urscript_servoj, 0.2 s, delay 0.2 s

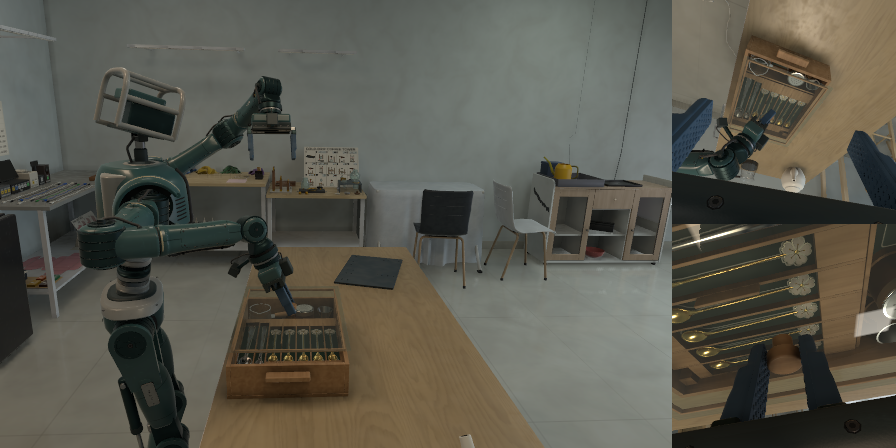R joints 86 109 -86 120 -101 68 29, 352 -512 1095, 41 -12 -91, 26 96 -1, 25. L joints 122 -6 -71 56 -60 97 159, 392 -149 1408, -5 -41 -91, 99 -11 0, 110. Torso joints 502. Base. Camera 93 -1541 1577, 33 91 -25, 94 -33 2
servoj([1.5052, 1.8981, -1.4980, 2.1023, -1.7632, 1.1864, 0.5117]) # right
rq_move(197) # right
servoj([2.1303, -0.1078, -1.2319, 0.9696, -1.0468, 1.6875, 2.7769]) # left
rq_move(1) # left
set_torso([0.502])
set_base([0.000, 0.000, 0.0000])

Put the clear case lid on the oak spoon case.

servoj([1.4698, 1.9004, -1.5495, 2.1066, -1.8050, 1.1093, 0.5325]) # right
rq_move(220) # right
servoj([2.1301, -0.1061, -1.2317, 0.9724, -1.0466, 1.6870, 2.7780]) # left
